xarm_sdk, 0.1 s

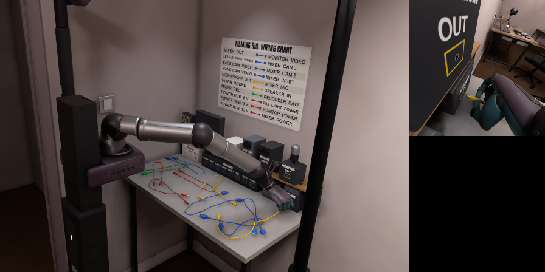R 653 -477 22, 39 0 -92, -1 -100 0, 0, tips 18 36 106, 19 55 108, 6 45 62, -10 44 56, -20 38 54. Base. Camera -594 -1186 858, 66 67 -34, 72 -69 5
arm.set_servo_cartesian([652.5, -476.9, 21.7, -179.9, -23.2, -0.4])
arm.set_gripper_position(0)
arm.move_thumb(18.2, 36.3, 106.2)
arm.move_index(18.6, 55.3, 108.4)
arm.move_middle(6.3, 45.1, 62.4)
arm.move_ring(-10.5, 43.5, 56.0)
arm.move_little(-20.4, 38.0, 53.9)
base.move(0.0, 0.0, 0.0)

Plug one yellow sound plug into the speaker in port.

arm.set_servo_cartesian([661.1, -477.5, 23.7, -180.1, -24.7, -0.8])
arm.set_gripper_position(1)
arm.move_thumb(21.7, 62.2, 86.4)
arm.move_index(25.7, 29.0, 85.1)
arm.move_middle(6.3, 44.9, 63.1)
arm.move_ring(-10.7, 43.7, 55.4)
arm.move_little(-19.9, 38.7, 54.6)
base.move(-0.1, 0.0, 0.0)
